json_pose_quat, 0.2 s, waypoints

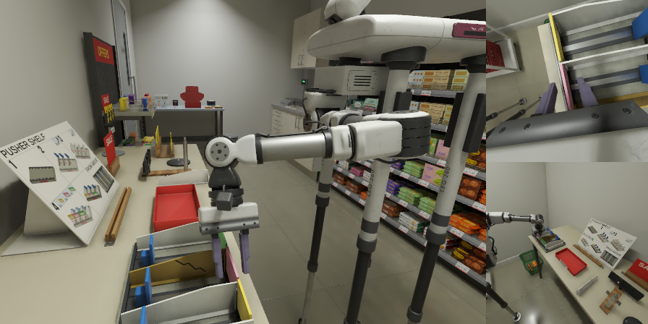R 593 399 55, -4 41 -91, 100 9 -1, 40. Base. Camera 655 819 404, -17 -94 -30, -98 17 3
{"arm": {"position": [0.593, 0.399, 0.055], "rotation": [0.156, -0.660, -0.721, -0.139], "gripper": 0.040}, "base": [0.000, 0.000, 0.000]}

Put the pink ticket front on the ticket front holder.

{"arm": {"gripper": 0.000}}
